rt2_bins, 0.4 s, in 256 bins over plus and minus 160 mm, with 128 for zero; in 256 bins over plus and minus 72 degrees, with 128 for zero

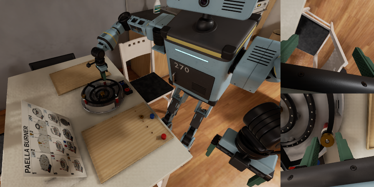R 296 -590 97, 0 0 -100, -18 -98 0, 33. L 466 336 354, 0 0 -100, 0 100 0, 110. Base. Camera 762 269 815, -51 -50 -70, -69 72 -1

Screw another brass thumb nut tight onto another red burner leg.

0 128 128 128 128 128 128 248 128 128 128 128 128 128 0 128 128 128
